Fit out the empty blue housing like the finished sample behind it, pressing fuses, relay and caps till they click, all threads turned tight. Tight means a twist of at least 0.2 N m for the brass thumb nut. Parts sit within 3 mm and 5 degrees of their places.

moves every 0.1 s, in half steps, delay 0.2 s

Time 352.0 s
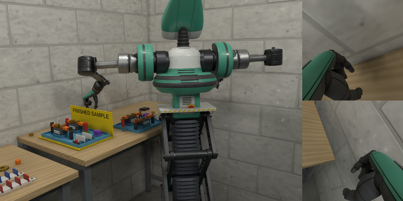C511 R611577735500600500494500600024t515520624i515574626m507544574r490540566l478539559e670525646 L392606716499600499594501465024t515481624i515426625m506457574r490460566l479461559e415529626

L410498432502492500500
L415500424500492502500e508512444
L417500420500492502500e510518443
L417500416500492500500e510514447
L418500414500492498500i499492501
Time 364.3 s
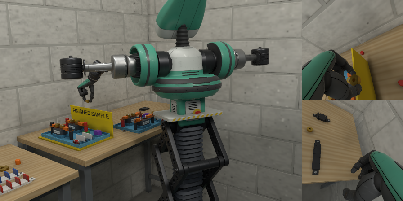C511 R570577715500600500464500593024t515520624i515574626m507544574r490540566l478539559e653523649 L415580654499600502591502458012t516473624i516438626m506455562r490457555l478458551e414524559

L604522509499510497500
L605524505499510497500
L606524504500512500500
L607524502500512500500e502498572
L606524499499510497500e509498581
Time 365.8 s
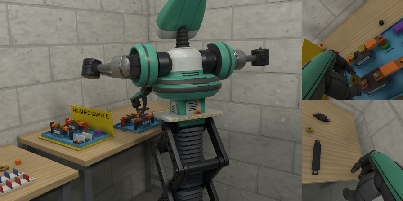C511 R570577715500600500464500593024t515520624i515574626m507544574r490540566l478539559e653524649 L483598654499600501579501439012t516473624i516438626m506455562r490457555l478458551e425531611

hold
hold
L498502499499500502500
L498506499499500504500
L497508501500500506500
L497508501
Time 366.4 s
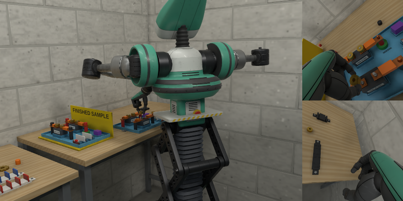C511 R570577715500600500464500593024t515520624i515574626m507544574r490540566l478539559e653524649 L483598654499600501579502439012t516473624i516438626m506455562r490457555l478458551e425531612

L498508499500500504500
L498508499499500504500
L498508499
L498510499
L500508500
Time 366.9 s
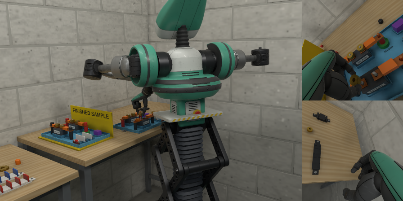C511 R570577715500600500464500593024t515520624i515574626m507544574r490540566l478539559e653524649 L482601654495600500579504439012t516473624i516438626m506455562r490457555l478458551e427532613

L500506500e507498505
L500506500
L500506500
L501510498
L501512498
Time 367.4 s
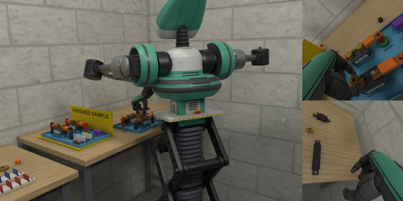C511 R570577715500600500464500593024t515520624i515574626m507544574r490540566l478539559e653524649 L482603654495600501579505439012t516473624i516438626m506455562r490457555l478458551e427533614

L500512500
L500510500
hold
hold
Lt500492498i501509497
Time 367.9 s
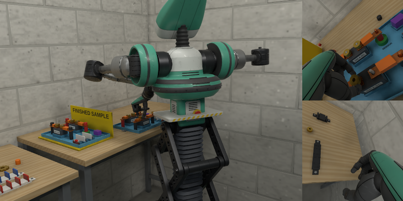C511 R570577715500600500464500593024t515520624i515574626m507544574r490540566l478539559e653524649 L482606654495600501579505439012t516473624i516438626m506455562r490457555l478458551e427534614

Lt500497499i500503499
Lt500501500i500499500
Lt500501500i500499500
Lt500502500i500498500
Lt500502500i500498500
Lt500505500i500493500m500500502r500501501l500501501
Li500492500m500501506r500501502
Lt500502500r500502506l500501504
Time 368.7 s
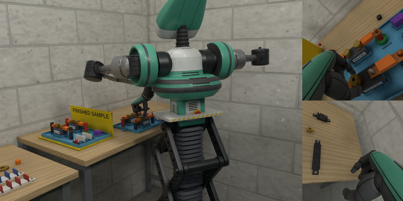C511 R570577715500600500464500593024t515520624i515574626m507544574r490540566l478539559e653524649 L482606654495600501579504439020t516478624i515432626m506455563r490457556l478459551e427534614

Lt499500500m500500506r500501504l501502505
Lm500500506r500501507l501501506
Lr500501505l500500503
L500498500m500501504r500502503l500500503
L500492500r500500502
